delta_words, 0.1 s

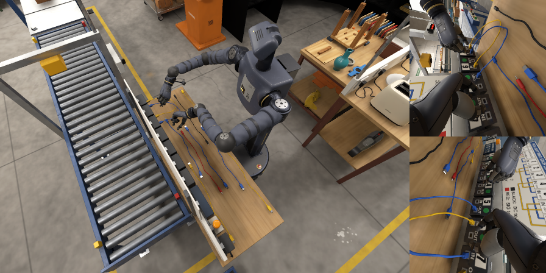R -323 1093 888, -65 74 -16, 18 -6 -98, 14, tips 15 26 124, 15 67 125, 6 43 74, -10 40 66, -21 39 59. L -204 1091 697, -47 75 -46, 70 0 -71, 14, tips 15 -26 125, 15 -68 126, 6 -44 74, -10 -40 66, -21 -39 59. Base. Camera 1227, -2 87 49, 100 2 0

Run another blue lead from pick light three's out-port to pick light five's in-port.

R right 26 up 5 near 17 cw 6 close 1t501501500i500500500m500500500r500500499l501500500 L right 30 up 4 near 43 ccw 7 close 1t500500500i500500500m500500500r500500500l500500499 B500500500
